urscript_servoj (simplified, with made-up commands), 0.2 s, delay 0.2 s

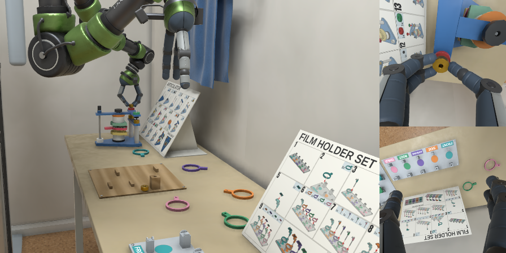R joints 38 -4 135 -35 -105 -138, 301 -469 402, 0 1 -100, 14 99 0, 126, tips 0 -75 146, 12 74 147, -12 74 147. L joints 42 35 39 -24 -104 -40, 442 598 168, 4 -1 -100, -100 -4 -4, 15, tips 0 16 143, 12 -18 145, -12 -16 145. Torso joints 840. Base. Camera 36 -1241 481, 35 91 -22, 94 -35 3
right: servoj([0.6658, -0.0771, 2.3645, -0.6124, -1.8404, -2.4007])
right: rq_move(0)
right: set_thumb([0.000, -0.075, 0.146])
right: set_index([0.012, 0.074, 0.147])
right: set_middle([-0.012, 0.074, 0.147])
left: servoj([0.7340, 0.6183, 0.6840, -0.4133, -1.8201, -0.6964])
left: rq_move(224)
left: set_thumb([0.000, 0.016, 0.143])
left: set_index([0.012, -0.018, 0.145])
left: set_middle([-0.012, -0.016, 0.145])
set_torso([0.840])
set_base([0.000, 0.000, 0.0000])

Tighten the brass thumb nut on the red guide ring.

left: servoj([0.6897, 0.4048, 1.0336, -0.6734, -1.4251, -1.5382])
left: rq_move(254)
left: set_thumb([0.000, -0.002, 0.134])
left: set_index([0.012, 0.001, 0.138])
left: set_middle([-0.012, -0.002, 0.139])
set_base([0.000, 0.000, 0.0003])
